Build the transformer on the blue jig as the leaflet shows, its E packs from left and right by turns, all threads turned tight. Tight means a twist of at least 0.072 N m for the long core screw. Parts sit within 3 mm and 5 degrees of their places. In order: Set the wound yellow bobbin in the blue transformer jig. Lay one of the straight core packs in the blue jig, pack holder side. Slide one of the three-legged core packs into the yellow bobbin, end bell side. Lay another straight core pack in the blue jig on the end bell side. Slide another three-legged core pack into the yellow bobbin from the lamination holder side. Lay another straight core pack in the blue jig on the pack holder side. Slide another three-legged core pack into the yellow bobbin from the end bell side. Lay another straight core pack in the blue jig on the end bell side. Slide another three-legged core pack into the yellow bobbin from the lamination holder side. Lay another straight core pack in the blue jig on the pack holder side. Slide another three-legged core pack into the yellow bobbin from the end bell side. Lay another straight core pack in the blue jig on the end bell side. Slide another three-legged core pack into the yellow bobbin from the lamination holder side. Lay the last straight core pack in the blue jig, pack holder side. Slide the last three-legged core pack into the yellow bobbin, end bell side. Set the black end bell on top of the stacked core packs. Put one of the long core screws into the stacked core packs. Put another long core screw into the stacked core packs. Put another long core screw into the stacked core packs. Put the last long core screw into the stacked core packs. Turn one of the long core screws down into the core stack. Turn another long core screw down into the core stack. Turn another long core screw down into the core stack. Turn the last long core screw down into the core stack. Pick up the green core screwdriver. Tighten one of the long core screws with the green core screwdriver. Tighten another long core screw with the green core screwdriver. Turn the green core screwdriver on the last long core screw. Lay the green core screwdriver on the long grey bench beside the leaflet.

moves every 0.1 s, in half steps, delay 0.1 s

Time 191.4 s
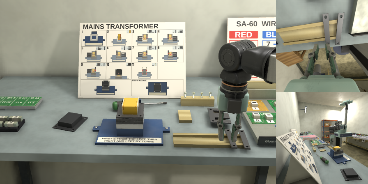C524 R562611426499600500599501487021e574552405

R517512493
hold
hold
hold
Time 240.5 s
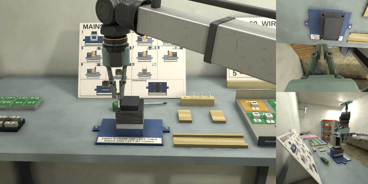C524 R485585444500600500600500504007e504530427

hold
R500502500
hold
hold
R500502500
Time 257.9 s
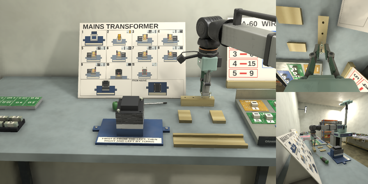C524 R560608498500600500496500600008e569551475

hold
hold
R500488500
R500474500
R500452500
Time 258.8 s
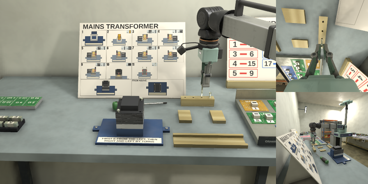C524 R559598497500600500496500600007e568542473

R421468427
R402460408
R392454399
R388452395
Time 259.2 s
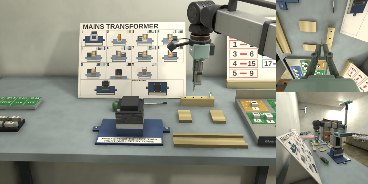C524 R546593485500600500496500600007e555537461

R387454393
R387464393
R387474393
R385486394
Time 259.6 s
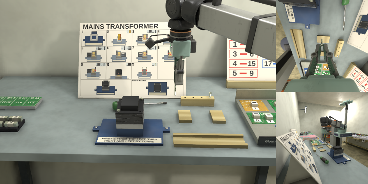C524 R529586470500600500496500600007e543532449

R388492395
R400500405
R415504419
R442510445
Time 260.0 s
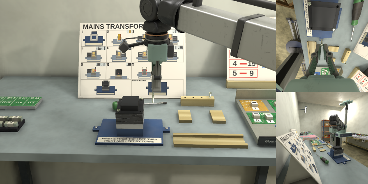C524 R509584451500600500496500600007e524530431

R465512469
R485510485
hold
hold
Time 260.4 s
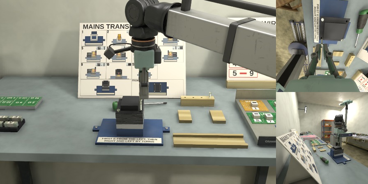C524 R503586445500600500496500600007e521532428

R500502500
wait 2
R498502501500498500500
R498504501
R498510501
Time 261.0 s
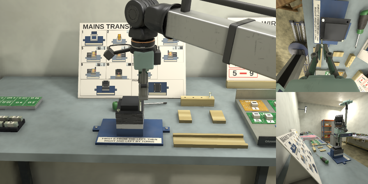C524 R503586445500600500496500600007e521532427

R500516500
R500524500
R500530500
R502534499
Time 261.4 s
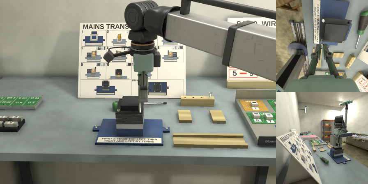C524 R503589445500600500495500600007e521535427

R502534499
R500530500
R500526500
R500520500
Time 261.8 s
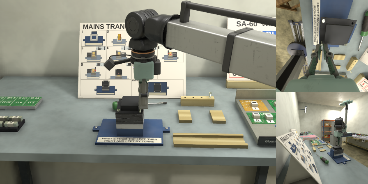C524 R503595445500600500495500600007e521540427

R500514500
hold
hold
hold
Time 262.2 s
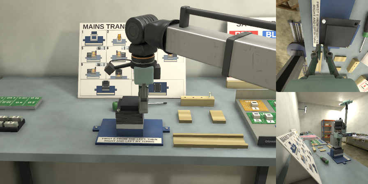C524 R503597445500600500495500600007e521541427

R500502496500550500500
R498502492500600500500
R497502490500638500500
R494502489500650500500
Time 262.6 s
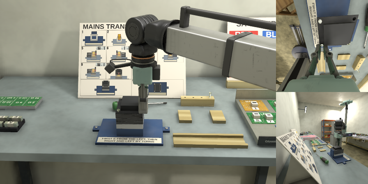C524 R503597444500600500527500596007e521541426

R491502491500654500500
R489502492500656500500
R488502495500658500500
R487502498498650501510
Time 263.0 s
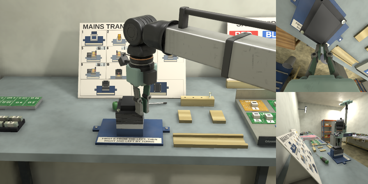C524 R502597443500600501586500551007e519541425

R490502499498608501505
R496502500498560501500
R497502499
hold
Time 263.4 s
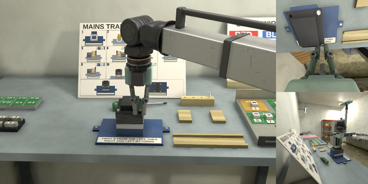C524 R500597443500600500599500485012e518541425

hold
hold
R500492500
R500486500
R500474500
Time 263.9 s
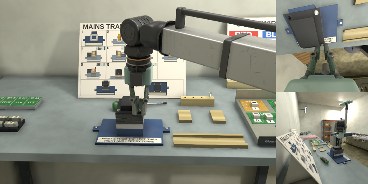C524 R500597443500600500599500483013e518541425

R504466503500498500500
R514464513500490500500
R531468527500476500503
R558476552500452500500
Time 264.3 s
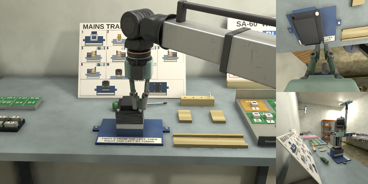C524 R501592444500600500599500486012e520536427

R587482575500428500500
R609490595500410500500
R619498604500402500500
R623506608502398499500
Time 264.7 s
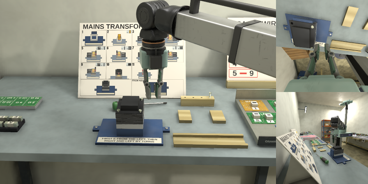C524 R515589456500600500597500526015e534534439

R624514610502396499500
R624528610502396499500
R624540610500396500500
R626552609500394500500
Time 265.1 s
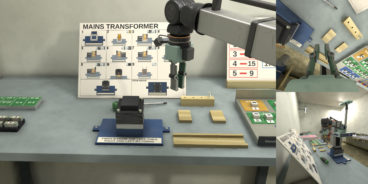C524 R533591472500600500571500570015e547536451

R623558608502396499500
R613556598502406499500
R595548582502420499500
R566536557502444499500
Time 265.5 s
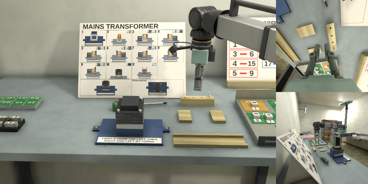C524 R553600490500600500521500598015e564543467

R538526532502466499500
R517514514
hold
R501502502
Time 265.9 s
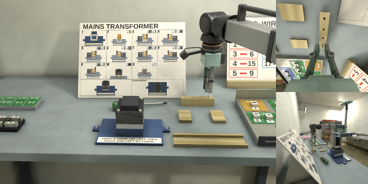C524 R562605497500600500496500600015e571548474

hold
hold
R500506500
R500510500
R500516500
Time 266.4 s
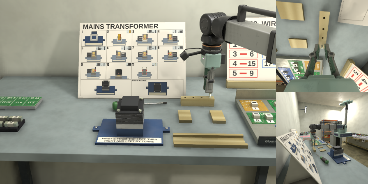C524 R562605497500600500495500600015e571548474

R500518500
R500516500
hold
hold
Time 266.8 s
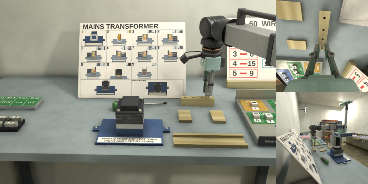C524 R562608497500600500495500600015e571551474

R500500500500500500484
hold
hold
hold
hold
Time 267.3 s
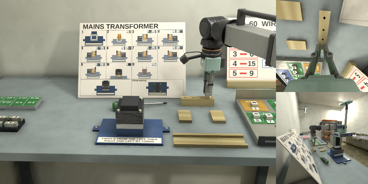C524 R562608497500600500495500600008e571551474

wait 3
R500488500
R500474500
R500452500
R497438499
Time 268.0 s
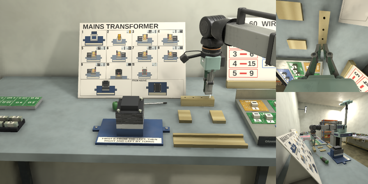C524 R562606497500600500495500600007e571548474

R483446494
R460460485
R424470469
R389468456
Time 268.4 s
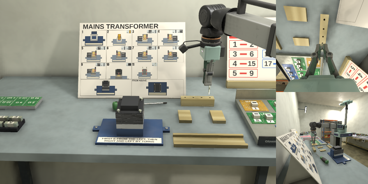C524 R558597496500600500495500600007e566541472

R363460445
R349454441
R345452437
R342456436
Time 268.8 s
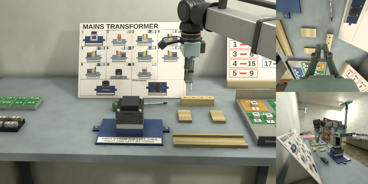C524 R540592489500600501495499600007e551537466

R342464436
R342474436498500501500
R342484436
R345492437
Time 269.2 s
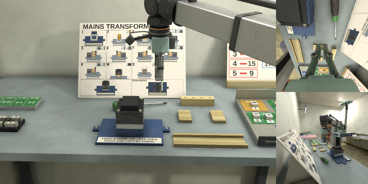C524 R510585477500600500495500600007e522530456

R359500443
R380504452
R418510467
R451514481
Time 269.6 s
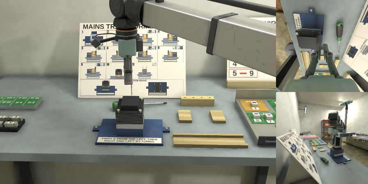C524 R488585468500600500495500600007e503530449

hold
hold
hold
hold
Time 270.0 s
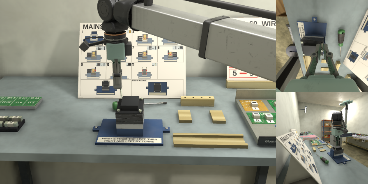C524 R483586466500600500496500600007e501532448

R500502500
R500504500
R500510500
R500516500
R500524500
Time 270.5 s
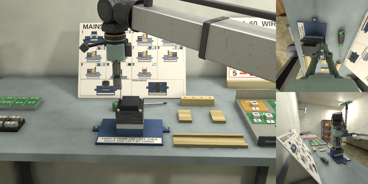C524 R483587466500600500495500600007e501532448

R500530500
R500534500
R500534500
R500532500
